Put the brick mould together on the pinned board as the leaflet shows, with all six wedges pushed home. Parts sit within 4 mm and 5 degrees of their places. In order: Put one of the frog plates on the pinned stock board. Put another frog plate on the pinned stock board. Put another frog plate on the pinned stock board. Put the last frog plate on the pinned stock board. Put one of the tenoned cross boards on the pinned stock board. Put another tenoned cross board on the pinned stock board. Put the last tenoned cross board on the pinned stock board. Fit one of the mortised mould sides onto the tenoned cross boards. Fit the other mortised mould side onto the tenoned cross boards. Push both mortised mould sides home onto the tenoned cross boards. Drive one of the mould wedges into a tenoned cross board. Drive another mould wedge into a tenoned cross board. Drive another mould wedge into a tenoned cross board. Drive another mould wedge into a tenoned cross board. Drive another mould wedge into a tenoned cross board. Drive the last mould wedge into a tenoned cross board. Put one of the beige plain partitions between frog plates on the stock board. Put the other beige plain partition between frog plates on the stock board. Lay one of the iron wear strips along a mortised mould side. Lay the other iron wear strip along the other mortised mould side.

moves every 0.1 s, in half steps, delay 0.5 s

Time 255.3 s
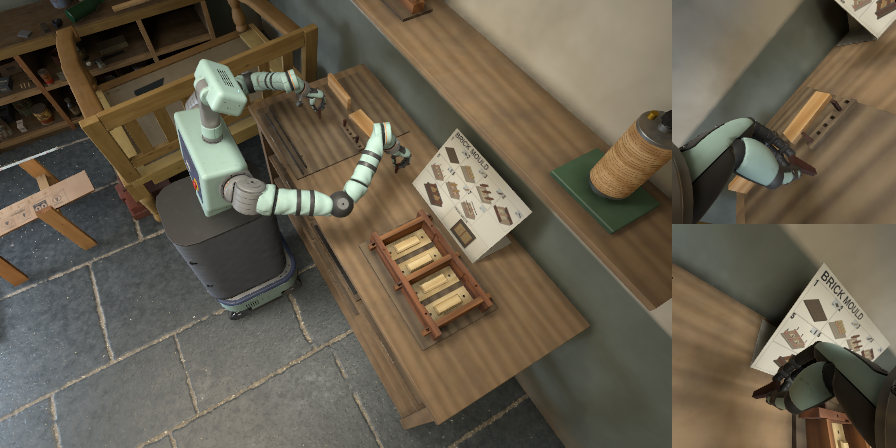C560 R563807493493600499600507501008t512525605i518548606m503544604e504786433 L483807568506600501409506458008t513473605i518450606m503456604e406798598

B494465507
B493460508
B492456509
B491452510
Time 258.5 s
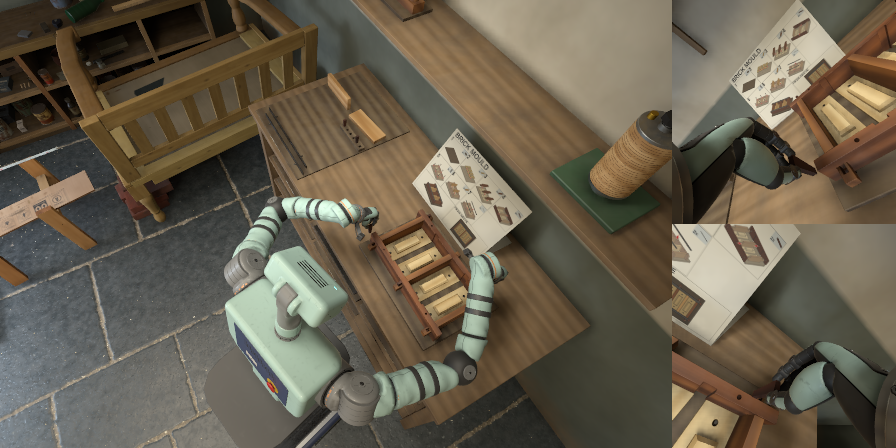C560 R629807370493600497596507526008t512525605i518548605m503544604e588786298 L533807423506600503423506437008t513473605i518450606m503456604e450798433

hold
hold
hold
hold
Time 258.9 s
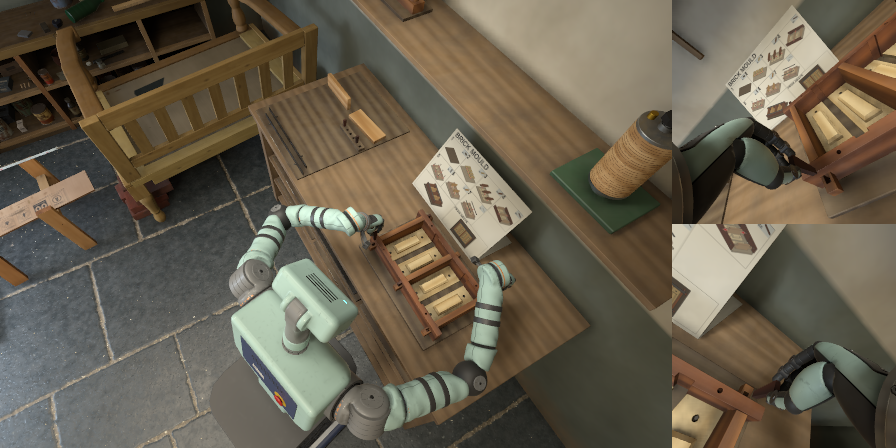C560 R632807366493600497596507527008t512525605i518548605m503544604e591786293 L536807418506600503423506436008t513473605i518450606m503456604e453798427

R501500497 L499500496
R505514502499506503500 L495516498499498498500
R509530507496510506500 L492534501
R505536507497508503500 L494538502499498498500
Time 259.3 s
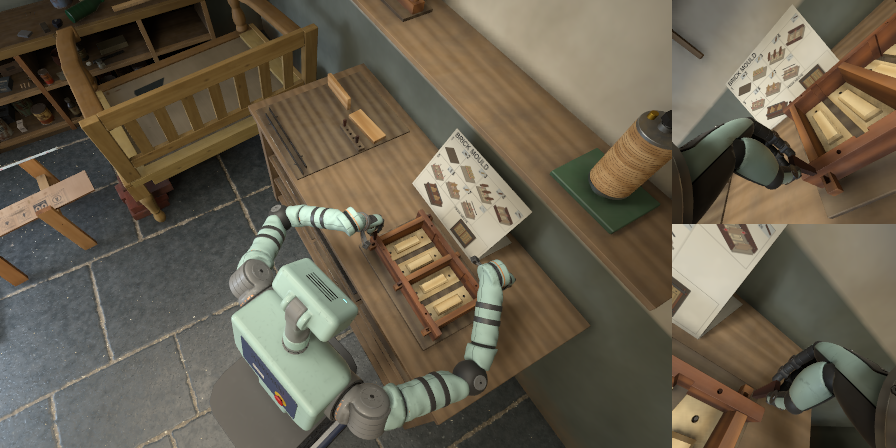C560 R632807367494600497596507527008t512525605i518548605m503544604e592786293 L535807419506600503423506436008t513473605i518450606m503456604e453798427

R498532501 L498530501
R497518497500500500500 L499514498
hold
hold
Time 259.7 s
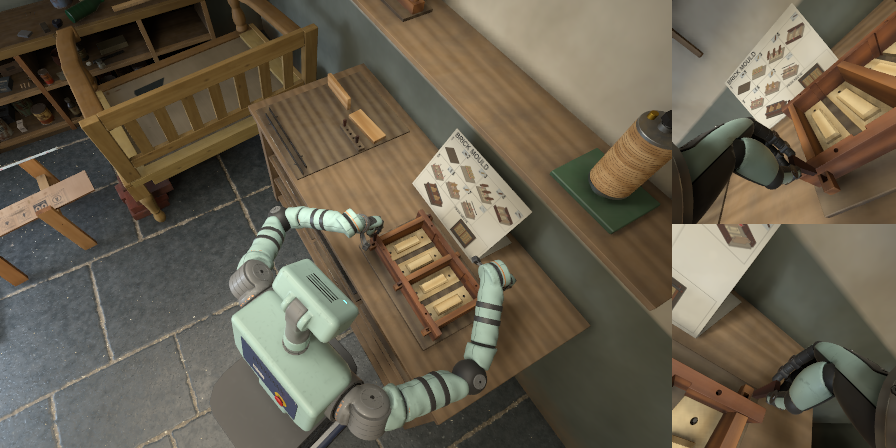C560 R634811367491600496597510523008t512525605i518548605m503544604e591786296 L535812418506600503424507435008t513473605i518450606m503456604e451801426

L497498499
hold
Lt501493498
R497496497
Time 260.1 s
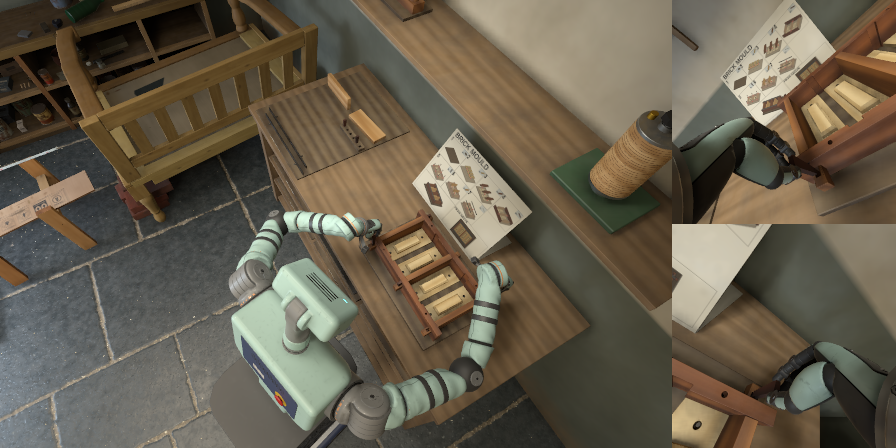C560 R634816368491599495597510522008t512525605i518548605m503544604e590788296 L535816419507600502424507435008t513473605i518450606m503456604e450804425

hold
R497498497
R497504497 L501502497
R498508494499500503500 L504508499501498497500
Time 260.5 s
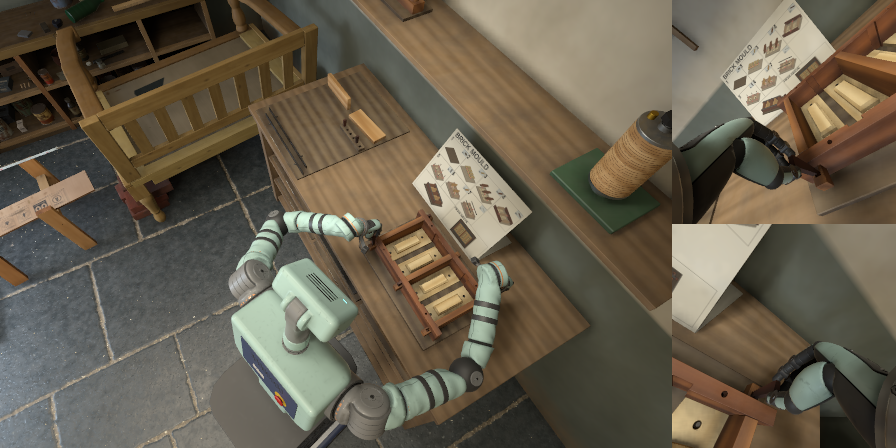C560 R634816368491599495597510522008t512525605i518548605m503544604e590788296 L535816419507600502424507435008t513473605i518450606m503456604e450804424

R499512496 L502512499
R497510499 L499512498
R497504497 L499506498
hold
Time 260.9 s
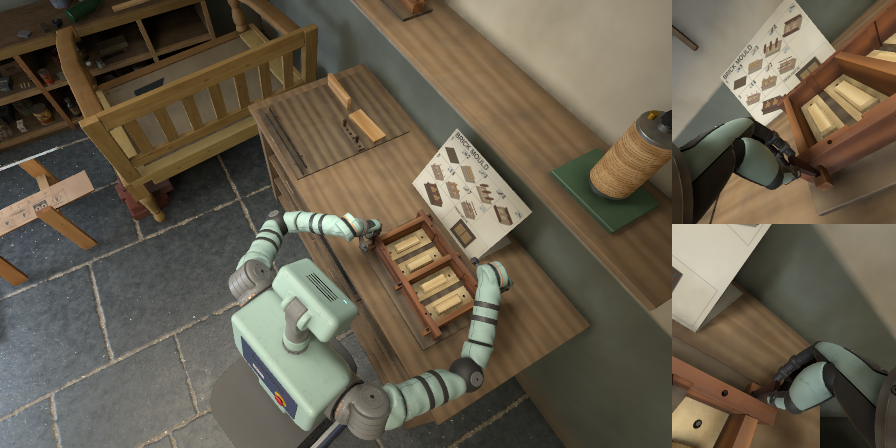C560 R634816367491599495597510522008t512525605i518548605m503544604e590789295 L535817419507600502424507435007t513473604i518450606m503456604e450805424

hold
hold
R497498499
hold
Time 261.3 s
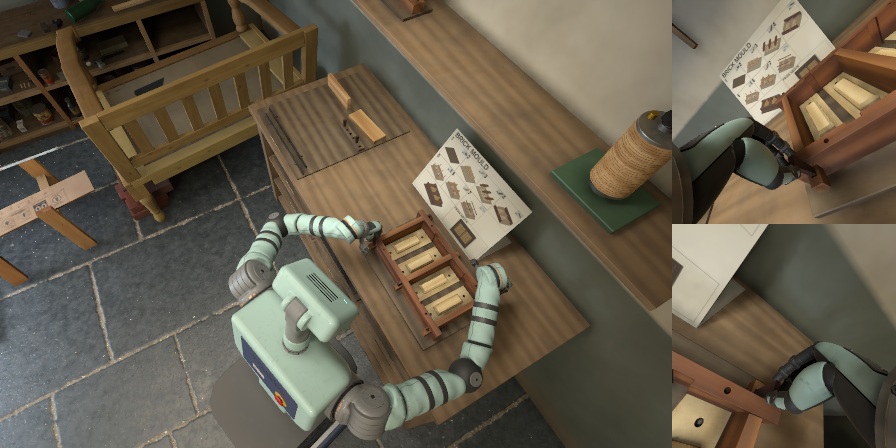C560 R634819367489599495597511522008t512525605i518548605m503544604e590790295 L536819419508600503425508434007t513473604i518450606m503456604e449807423

R497496499
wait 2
R497504499 L497504499
R497510499 L497510499500498500500
R497512499 L499512498
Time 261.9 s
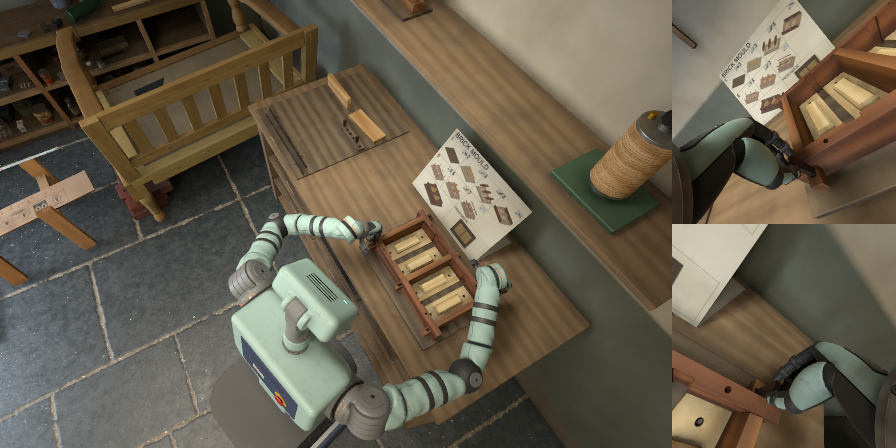C560 R634819367489599495597511522008t512525605i518548605m503544604e590790295 L536819419508600503425508434007t513473604i518450606m503456604e449807423

R497512499 L500512500501498497500
R497506497
L497500499500500500500
hold
hold
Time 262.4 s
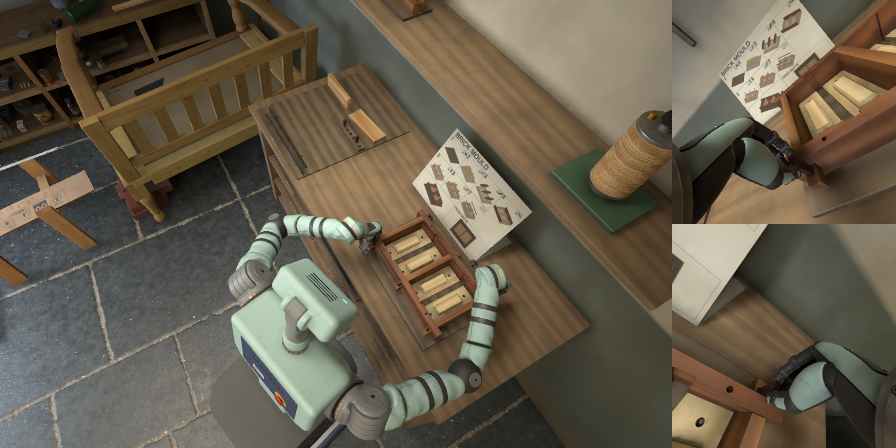C560 R633821367489599495597511522008t512525605i518548605m503544604e590791295 L536822419508600503426508434007t513473604i518450606m503456604e449808423

L499496498
hold
hold
L499496498
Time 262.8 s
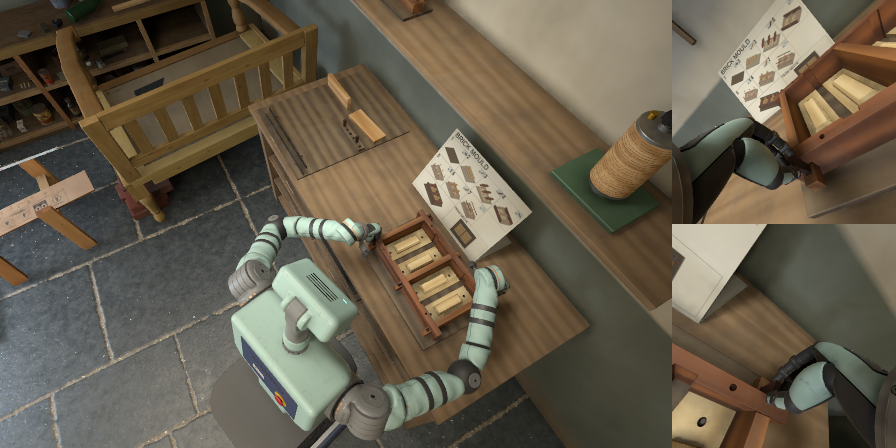C560 R633823367489599495597511522008t512525605i518548605m503544604e589791295 L536823419508600503426508433007t513473604i518450606m503456604e448809422

hold
L499496498
hold
hold
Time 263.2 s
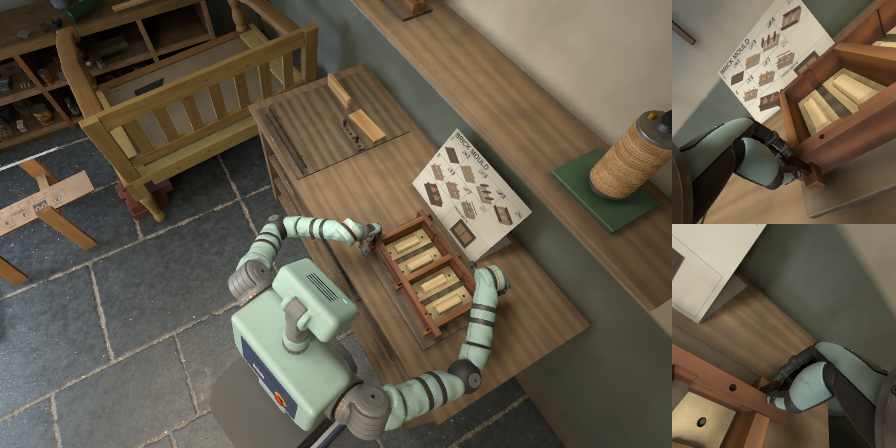C560 R633823367489599495597511522008t512525605i518548605m503544604e589791295 L536823419508600503426508433007t513473604i518450606m503456604e448809422

Rt501504499i500497499 Lt501497499i499504499
Rt500499500i500499500 Lt501500500i500500501
Ri500501500m500501500 Lt500501500i500499500m500499500
Rt500498500i500502500m500502500 Lt500501500i500498500m500498500
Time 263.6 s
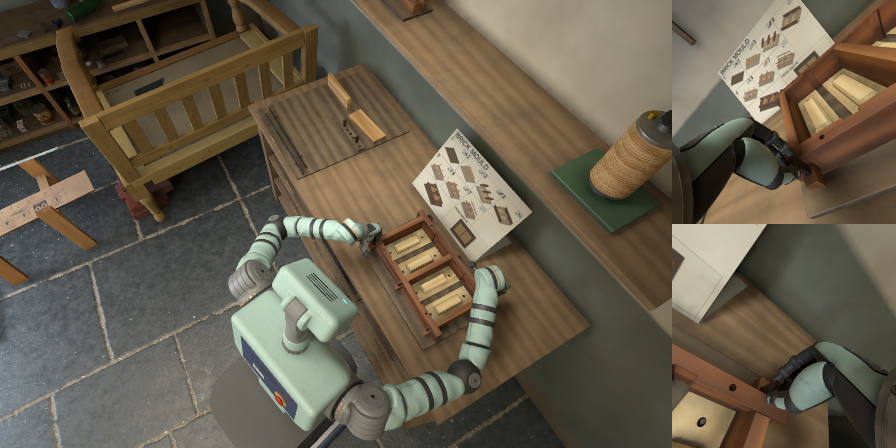C560 R633823367489599495597511522008t512525605i518548605m503544604e589791295 L536823419508600503426508433007t513473604i518450606m503456604e448809422

Rt500498500i500502500m500503500 Lt500502500i500498499m500497500
Rt500497500i500503500m500504500 Lt500503500i500497499m500496500
Rt500496500i500506500m500510501 Lt500506500i500495500m500490501
Rt501499500 Lt500503500i500496500
Rm500507501 Lt500501500m500492501
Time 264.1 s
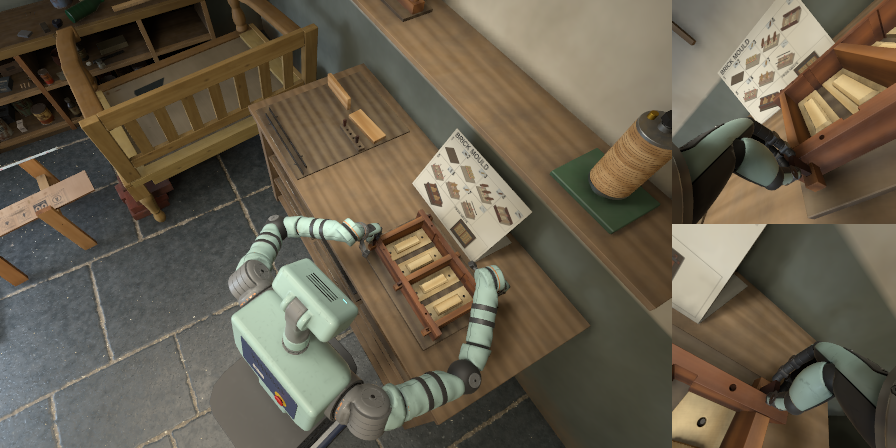C560 R633823367489599495597511522010t512524605i518550606m503544604e589791295 L536823419508600503426508433010t513474605i518448607m503456604e448809422

hold
Rm500502500
Rt500501500
hold
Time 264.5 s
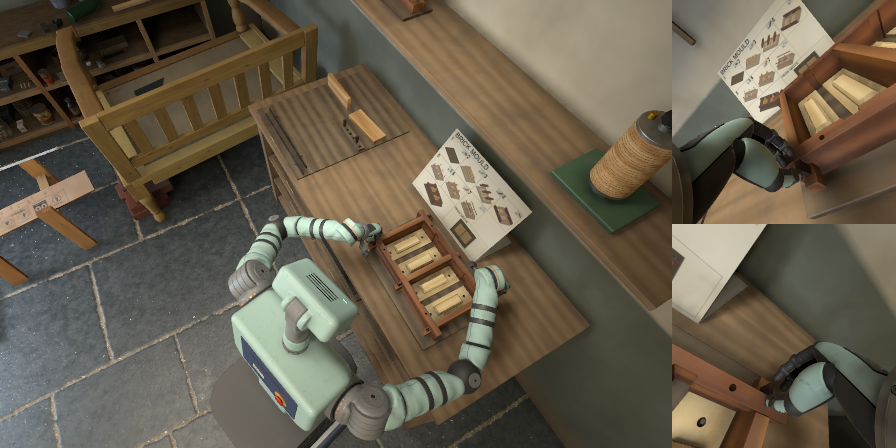C560 R633823367489599495597511522019t512521605i518554606m503551605e589791295 L536823419508600503426508433019t512478605i518445606m503449605e448809422

hold
R504494501502500493500 L491494493499500504500
R511492502504500488500 L483494487497500510500
R511494502506500487500 L480496486496500512500
R511498500507500489500 L481500488495500510500
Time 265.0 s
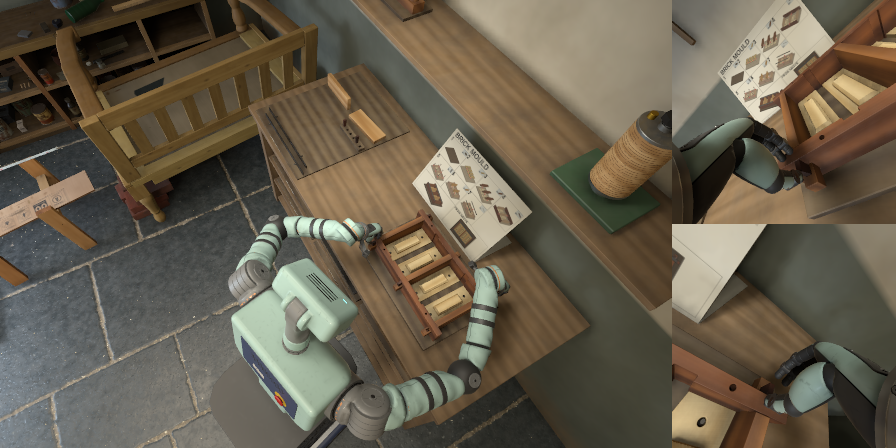C560 R633823367489599495597511522022t513522605i518557606m503557605e589791295 L536823419508600503426508433023t513478605i518443606m503443605e448809422

R506504500506500492500 L487504492
R502508499 L494506496499500503500
R499504498
hold
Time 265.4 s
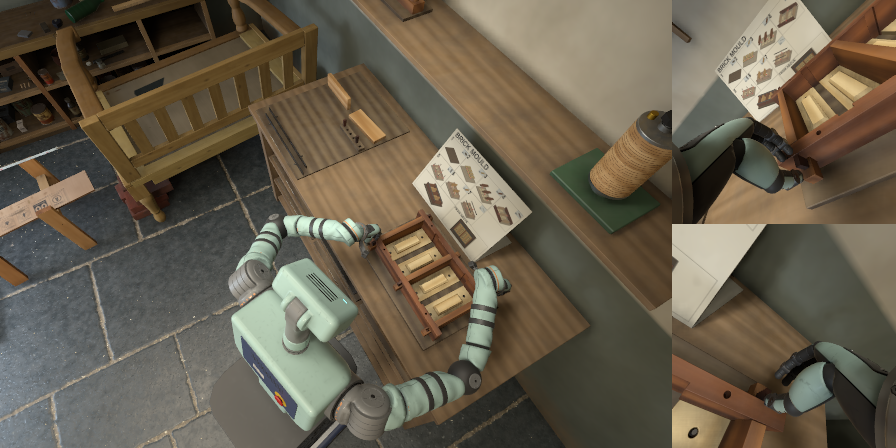C560 R636822368496600497597504522022t513522605i518557606m503557605e590792294 L533823417503600501426503433023t513478605i518443606m503443605e449807423

hold
R497498499 Li499500499
hold
Rt500500499
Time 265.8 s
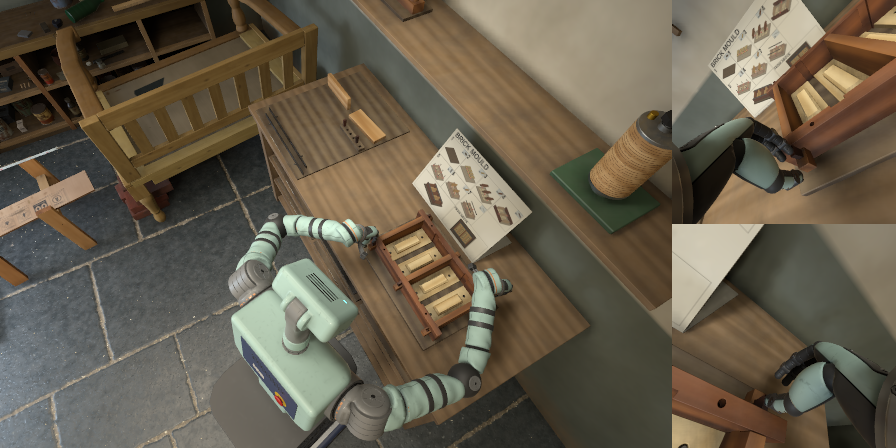C560 R637824368500600500598500522022t513522605i518557606m503557605e590793293 L532824416500600500426500433023t513478605i518443606m503443605e448807423

hold
hold
Rt499499500
hold
hold
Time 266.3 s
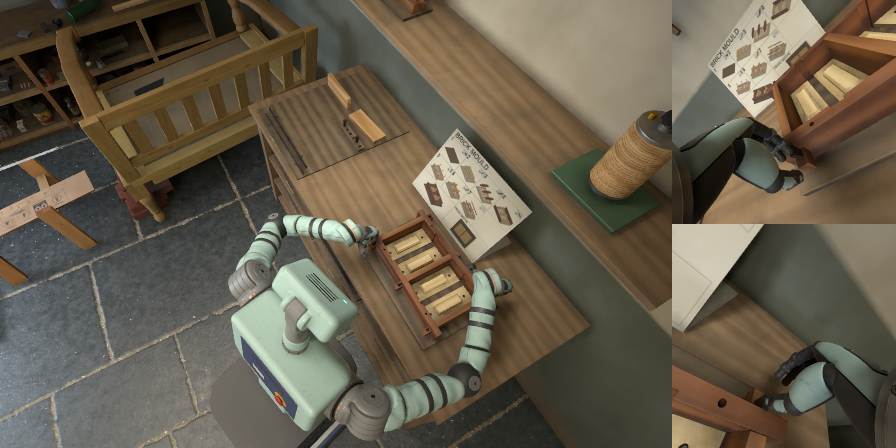C560 R637824368500600500598500522021t513523604i518557606m503557605e590793293 L532824416500600500426500433022t513478605i517443605m503443605e448807423

R489472493500496500500t500494501i500504500m500504500 L506472498t500504500i501496501m500496500
R475450490500490500500t500494500 L519450500e535478504
R452460479500480500500t500496500m500504500 L551460505
R427484468500470500500 L581484512500502500500
R417498463500464500500 L596494513
R417498463498464501500 L598496514
R416496466499464503500 L596496515501502497500
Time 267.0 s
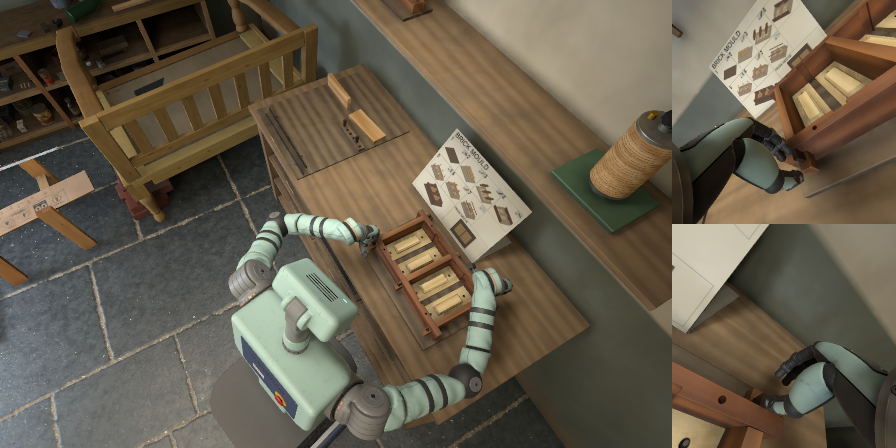C560 R635819367500600500597500526028t512518605i518559606m503559605e590792291 L534819416500600500426500433027t512481605i518440606m503441605e452804424

R416498466499464503500 L595496515
R420498467499466503500 L588498514501502497500
R428498470499468503500 L576498511
R441498478501474502500 L559496511503502497500
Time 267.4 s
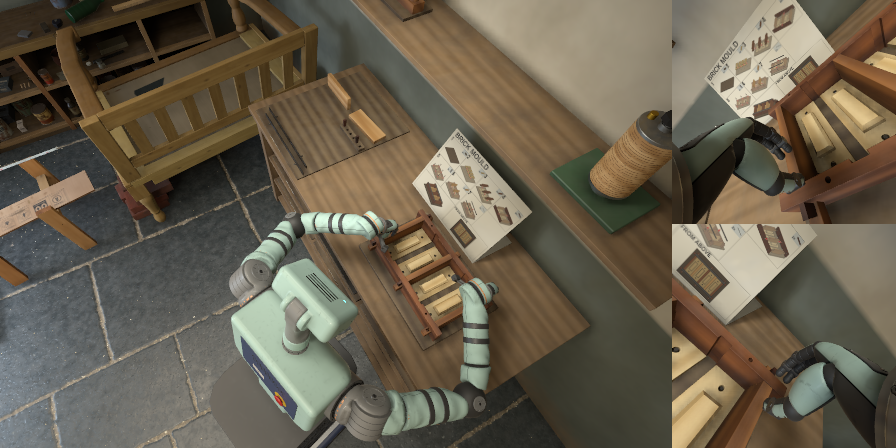C560 R618817360501600500587499549031t512517604i518561606m503561605e592796277 L553817419499600499425499434030t512482605i518439606m503439606e469801420

R456496484501482502500 L543496508
R476496492 L521498505
R490498497498498501500 L504498501
hold
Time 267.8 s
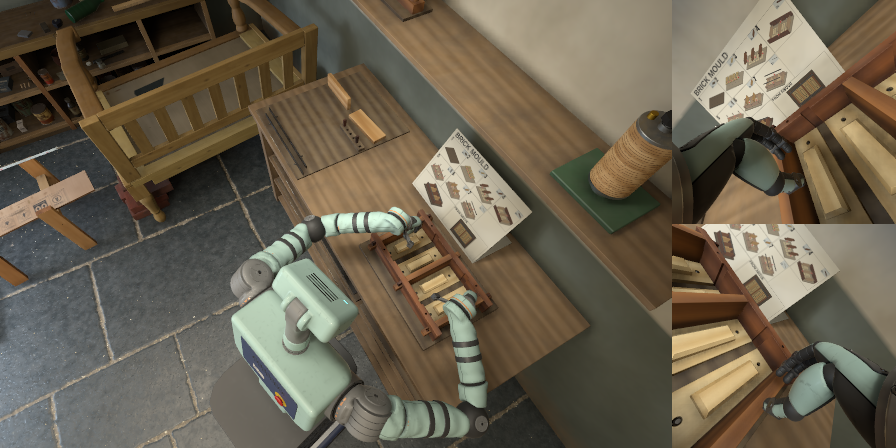C560 R601817353501600500572500569031t512517604i518561606m503561605e591797267 L573817423499600499424499435030t512482605i518439606m503439606e484795413

hold
hold
hold
hold
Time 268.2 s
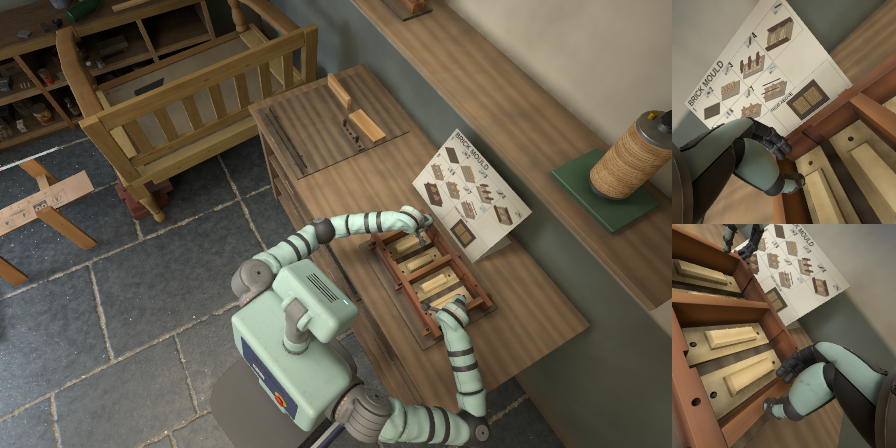C560 R596817351500600500566500575031t512517604i518561606m503561605e591797264 L579817424500600500424500435030t512482605i518439606m503439606e489792411

L494498502
hold
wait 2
B501501500
B502506500
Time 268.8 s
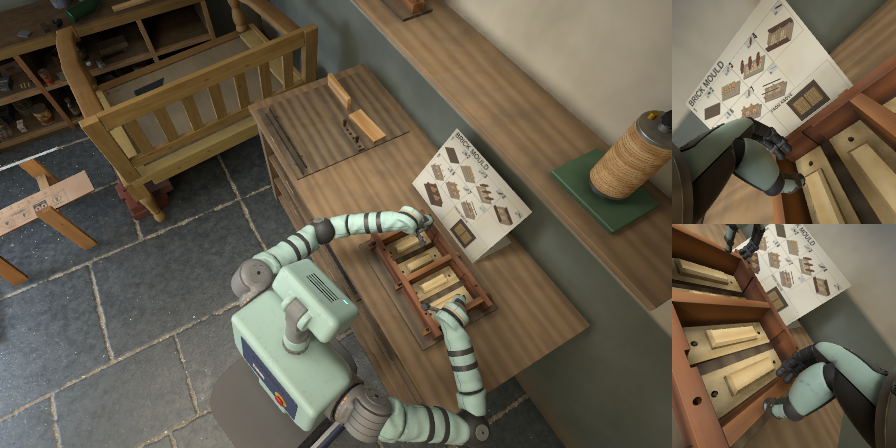C560 R596817351500600500566500575031t512517604i518561606m503561605e591797264 L579817424500600500424500435030t512482605i518439606m503439606e489793411

B504512500
B507519500
B509525500
B511531500
B513536500
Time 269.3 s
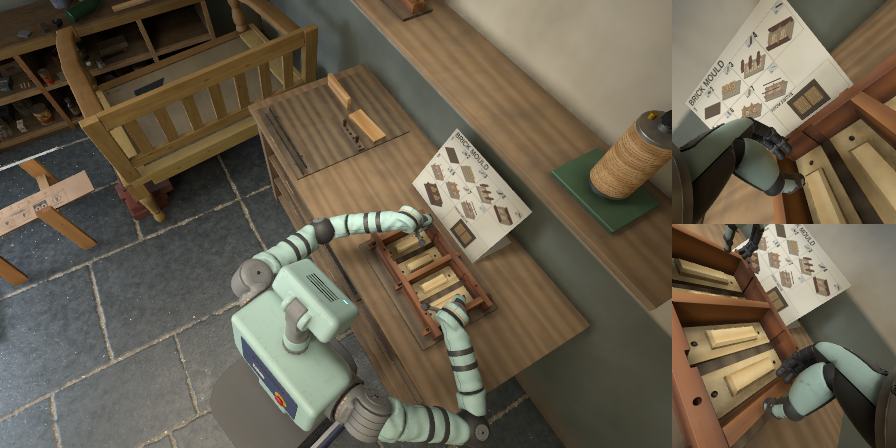C560 R596817351500600500566500575031t512517604i518561606m503561605e591797265 L579817424500600500424500435030t512482605i518439606m503439606e488793412

B515542501
B517547501
B518551500
B520555500
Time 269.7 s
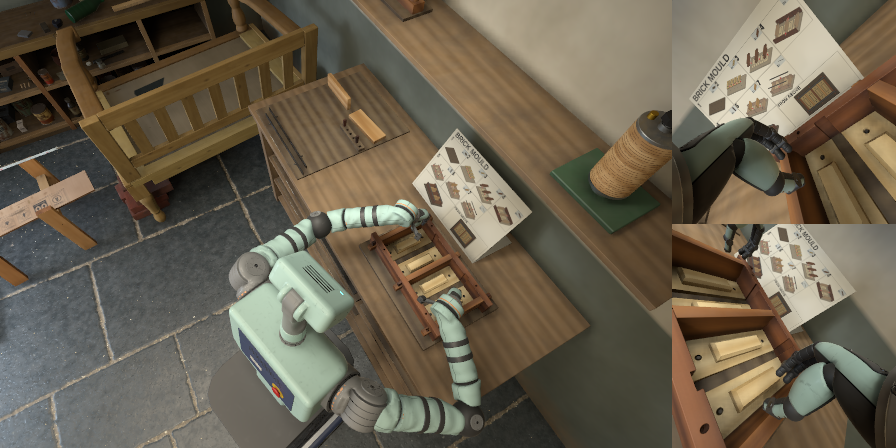C560 R592817360500600500566500575031t512517604i518561606m503561605e586797275 L575817434500600500424500435030t512482605i518439606m503439606e483793422

B521558501
B522561501
B523564500
B524566500
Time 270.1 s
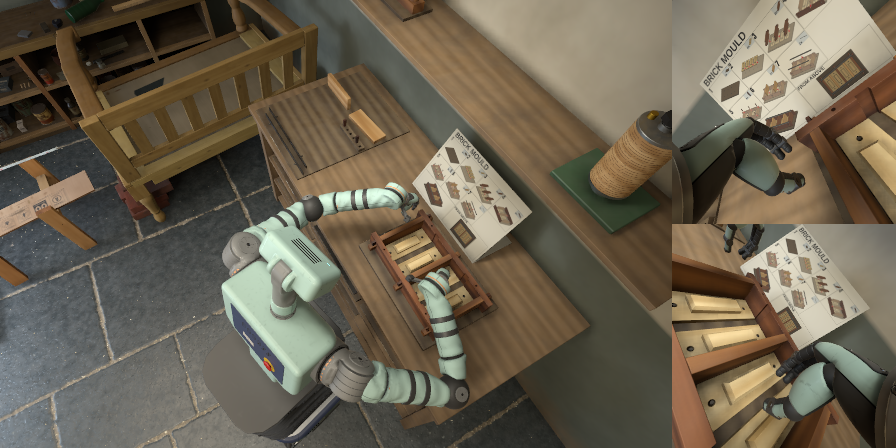C560 R584817379500600500566500575031t512517604i518561606m503561605e578797295 L567817452500600500424500435030t512482605i518439606m503439606e475793442

B524567500
B524567501
B524567501
B524567500
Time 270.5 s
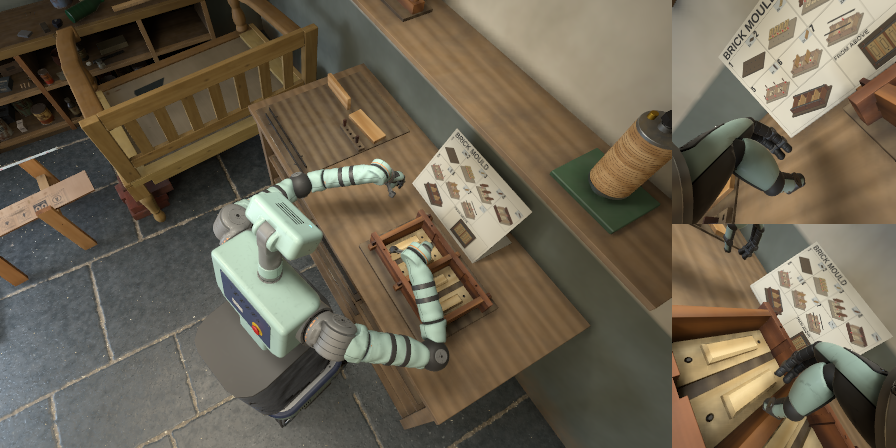C560 R573817405500600500566500575031t512517604i518561606m503561605e566797321 L555817478500600500424500435030t512482605i518439606m503439606e463793468

B523566500
B522563501
B522560501
B521558500
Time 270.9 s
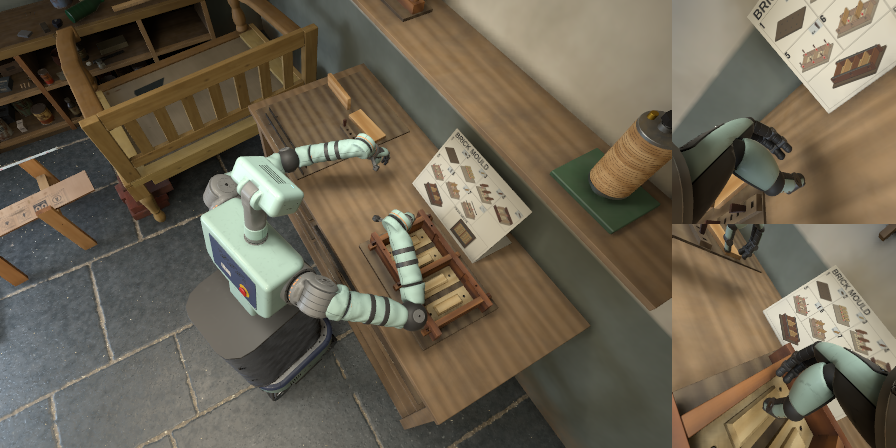C560 R560817434500600500566500575031t512517604i518561606m503561605e554797350 L543817507500600500424500435030t512482605i518439606m503439606e451793497

B519554500
B518550500
B517546500
B515540501
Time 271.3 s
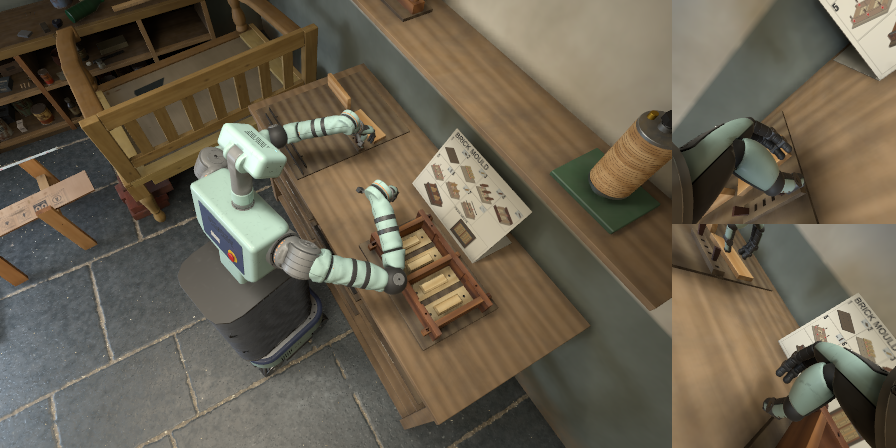C560 R547817463500600499566500575031t512517604i518561606m503561605e542797378 L530817536500600500424500435030t512482605i518439606m503439606e438793525

B512535501
B510529500
B508523500
B506517500
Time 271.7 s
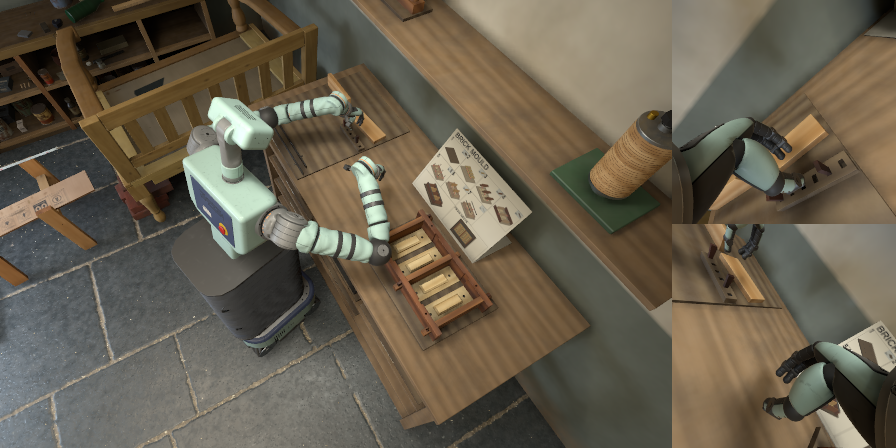C560 R537817485500600499566500575031t512517604i518561606m503561605e532797400 L520817558500600500424500435030t512482605i518439606m503439606e429793547

B504511500
B502505500
hold
hold
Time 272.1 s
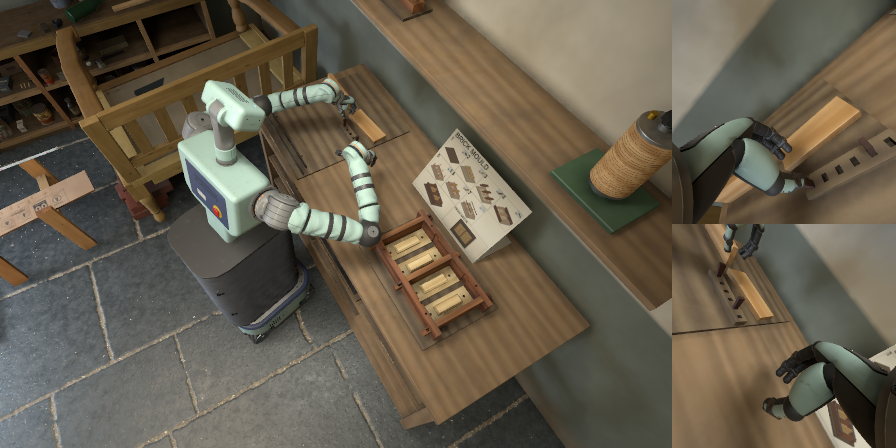C560 R531817500500600499566500575031t512517604i518561606m503561605e527797413 L513817573500600500424500435030t512482605i518439606m503439606e423793560

hold
hold
hold
L496512501
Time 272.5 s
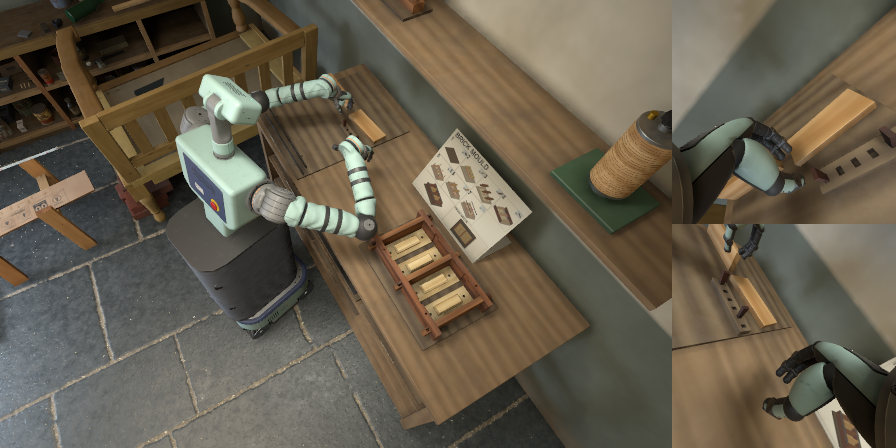C560 R529817504500600499566500575031t512517604i518561606m503561605e525797416 L512817577500600500424500435030t512482605i518439606m503439606e422793563

L494526500
L494526500500502500500
L496520499
L496510499
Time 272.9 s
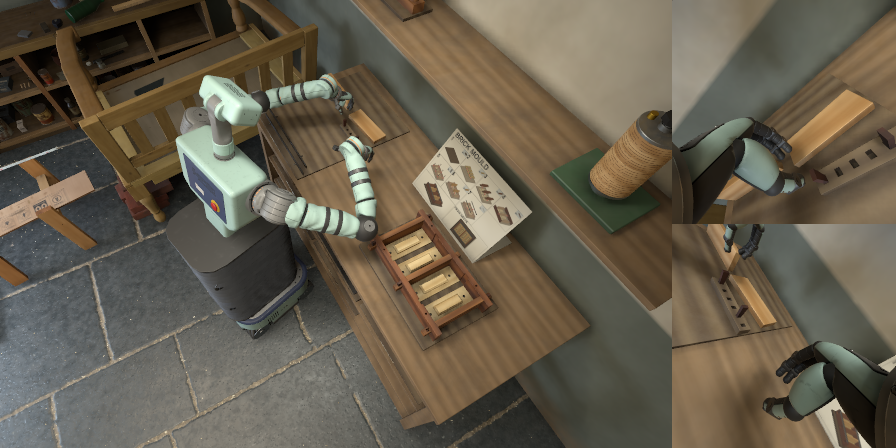C560 R530817503500600500566500575031t512517604i518561606m503561605e525797416 L512817576500600500424500435030t512482605i518439606m503439606e422793562

hold
hold
hold
hold
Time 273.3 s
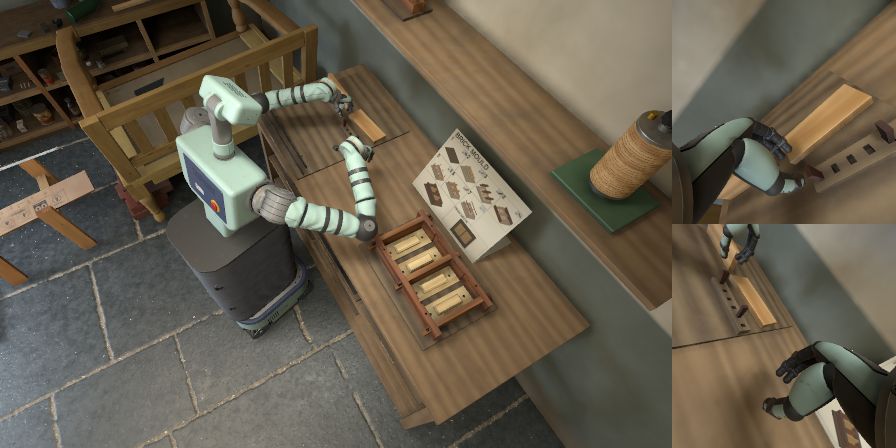C560 R530817503500600500566500575031t512517604i518561606m503561605e525797416 L512823576500600500424500435030t512482605i518439606m503439606e420796562

L496516501
L497534503
L496534501
L496526499
L497512499
L497502499
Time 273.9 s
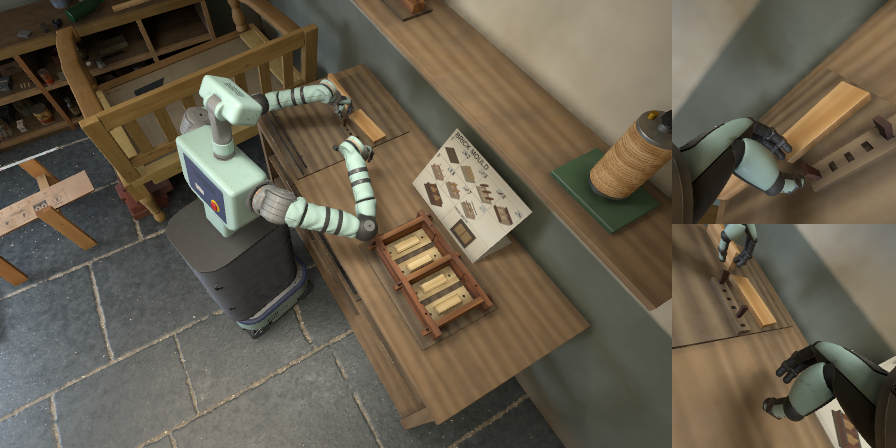C560 R530817503500600500566500575031t512517604i518561606m503561605e525797416 L511824577500600500424500435030t512482605i518439606m503439606e420797562

hold
L497496499498500501500
hold
hold
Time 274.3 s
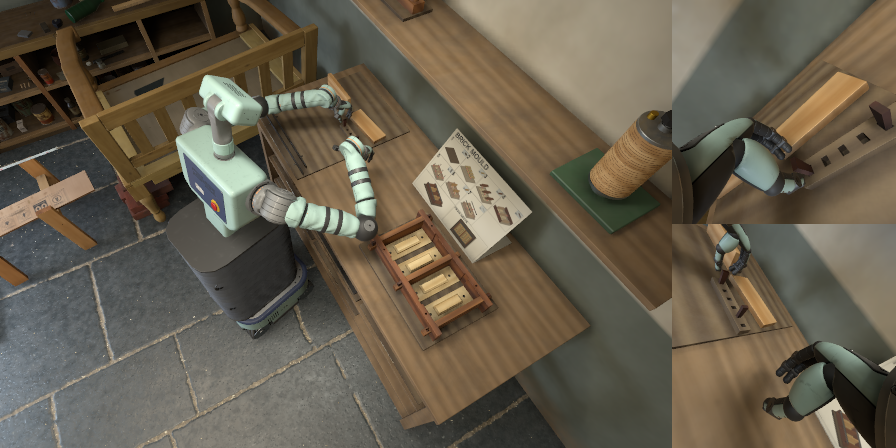C560 R530817503500600500566500575031t512517604i518561606m503561605e525797416 L511832577500600500424500435030t512482605i518439606m503439606e419799561

Lt500495500i500505500m500503500
Lt500493500i500507500m500506500
hold
Lt500494500i500507500m500506500
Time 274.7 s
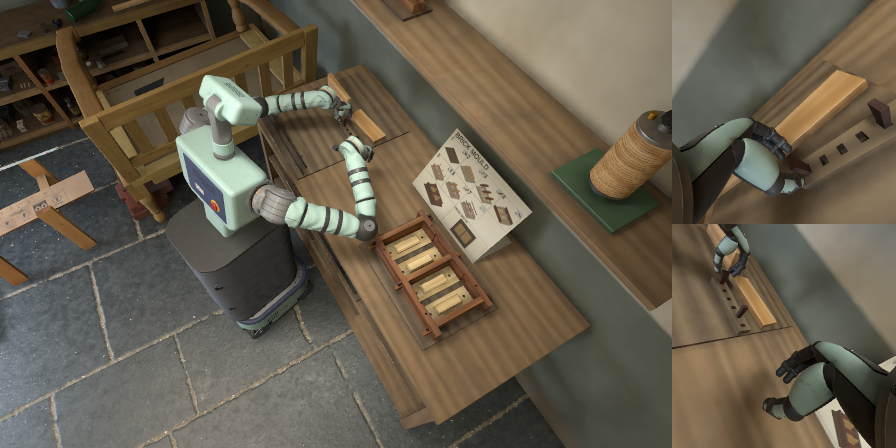C560 R530817503500600500566500575031t512517604i518561606m503561605e525797416 L511832577500600500424499435030t512482605i518439606m503439606e420799561

Lt500495500i500507500m500506500
Lt500495500i500507500m500506500
Lt500499500m500506500
Li499502499m500506500
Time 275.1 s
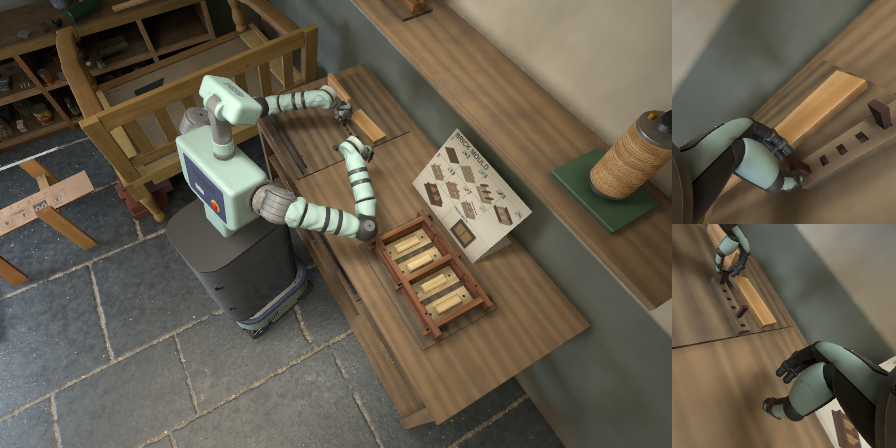C560 R530817503500600500566500575031t512517604i518561606m503561605e525797416 L511832577500600499424499435020t512477605i518445606m503444606e420799561

Lt501500499m500506499
Lm500506500
Lt501493498i500507498m500501499
Lt501490498i500509498m500500499
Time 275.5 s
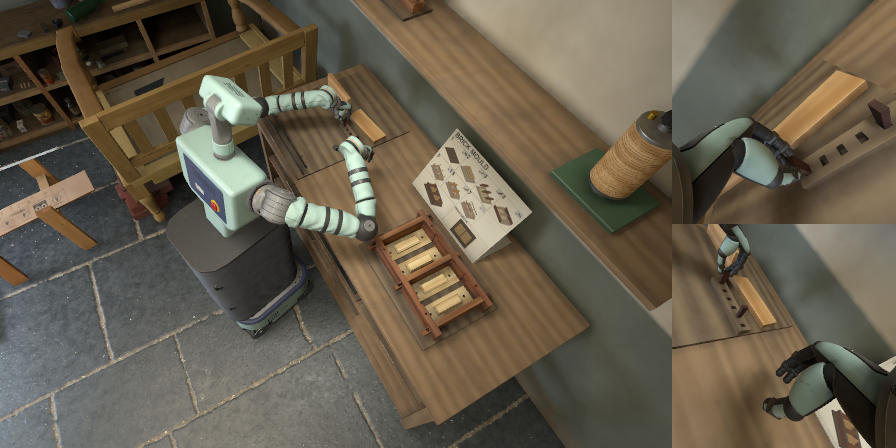C560 R530817503500600500566500575031t512517604i518561606m503561605e525797416 L511832577500600500424499435011t512474605i519450607m503451606e420799561

hold
hold
hold
hold
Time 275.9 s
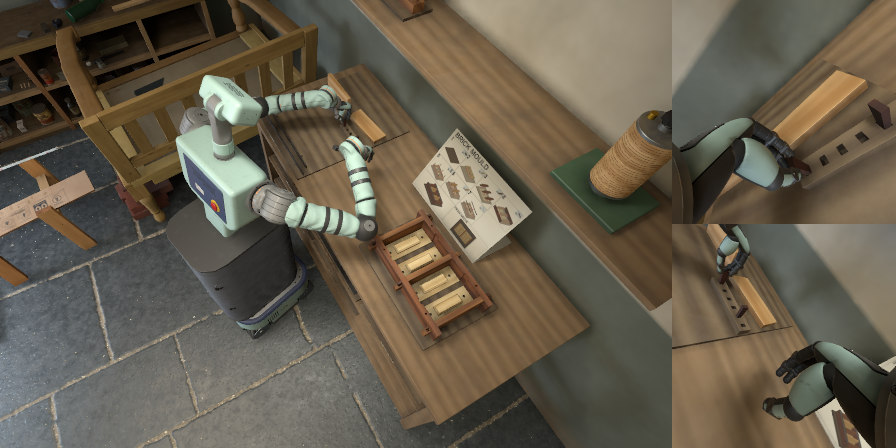C560 R530817503500600500566500575031t512517604i518561606m503561605e525797416 L511832577500600500424499435009t512475605i518450606m503457605e420799561

R495496529500510500500 L496464499
R492496560500520500500 L496428499
R489496582500528500500 L494406500
R488496593502532499500 L485402501
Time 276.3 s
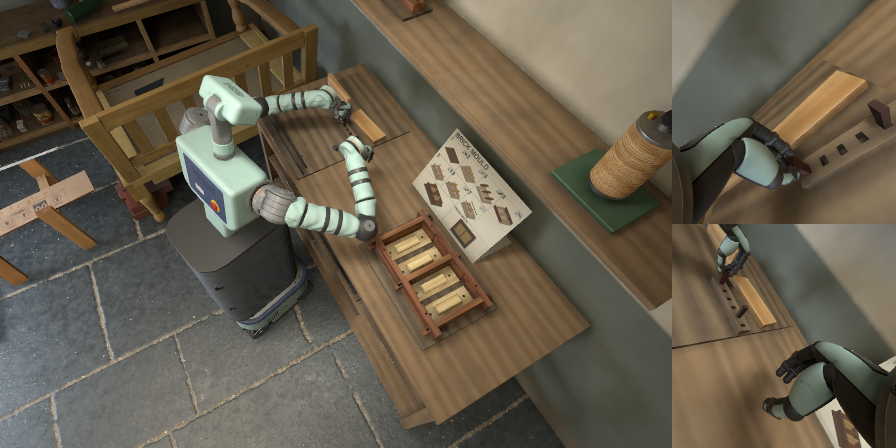C560 R530817503500600500566500575031t512517604i518561606m503561605e525797416 L511832577500600500424499435007t512473605i519451607m503456604e420799561

R488494598501534497500 L455420503500506500500
R486496598501534497500 L421444505500510500500e445500543
R486496598501534497500 L406470505500510500500e429510544
R487496596502532499500 L408486505500510500500e428516536
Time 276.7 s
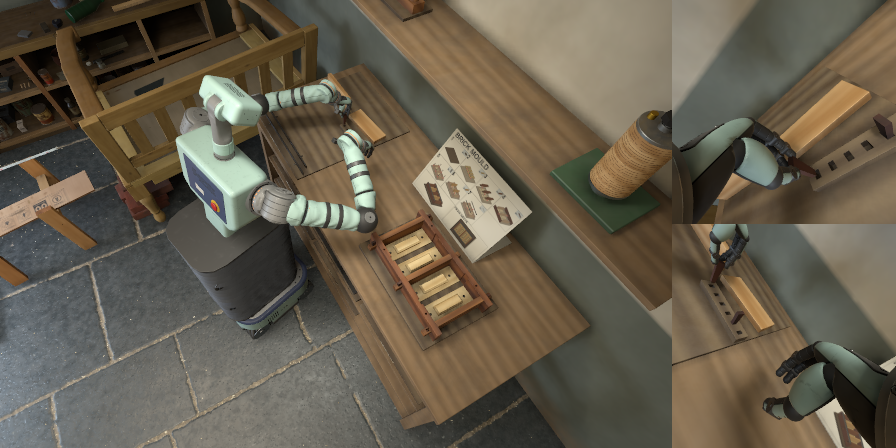C560 R529817515499600499575501566031t512517604i518561606m503561605e525796430 L511819577500600500424500435007t511473605i519451607m503456604e421794563

R489502582502530499500 L425492505501508502500
R491514565502524499500 L448496502499506503500
R496524537502514499500 L471498497
R500530511
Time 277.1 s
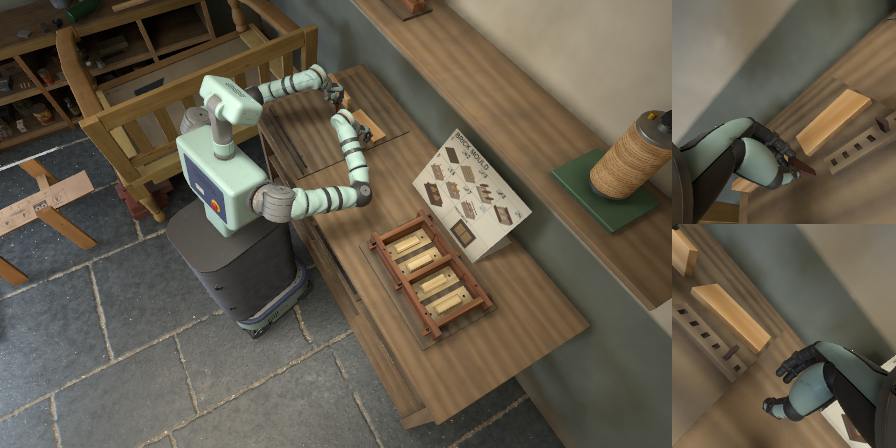C560 R527817536500600499590500545031t512517604i518561606m503561605e519793455 L498806578501600500420501440007t511473605i519451607m503456604e411793570

R501518497
R499504496
hold
hold
